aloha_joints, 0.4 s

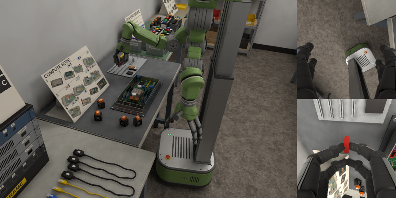R joints -11 0 33 83 146 122 -18, 553 -68 118, 26 20 -94, -95 21 -22, 3, tips 18 -9 145, 18 10 145, -18 5 144, -18 -5 144. L joints 85 -15 76 55 68 -157 127, 115 607 179, 0 0 -100, 81 -58 0, 126, tips 18 74 147, 18 -74 147, -18 -74 147, -18 74 147. Torso joints 757. Base. Camera 197 1362 863, 8 -81 -58, -99 -13 4
[1.492, -0.265, 1.324, 0.966, 1.187, -2.738, 2.213, 1.00, 0.018, 0.074, 0.147, 0.018, -0.074, 0.147, -0.018, -0.074, 0.147, -0.018, 0.074, 0.147, -0.190, 0.000, 0.580, 1.445, 2.556, 2.126, -0.314, 0.02, 0.018, -0.009, 0.145, 0.018, 0.010, 0.145, -0.018, 0.005, 0.144, -0.018, -0.005, 0.144, 0.757, 0.000, 0.000, 0.000]

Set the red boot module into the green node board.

[1.492, -0.267, 1.327, 0.965, 1.188, -2.739, 2.214, 1.00, 0.018, 0.074, 0.147, 0.018, -0.074, 0.147, -0.018, -0.074, 0.147, -0.018, 0.074, 0.147, -0.414, -0.153, 0.607, 1.611, 2.480, 2.135, -0.123, 0.00, 0.018, 0.006, 0.137, 0.018, -0.014, 0.133, -0.018, -0.014, 0.134, -0.018, 0.015, 0.133, 0.757, 0.000, 0.000, 0.000]
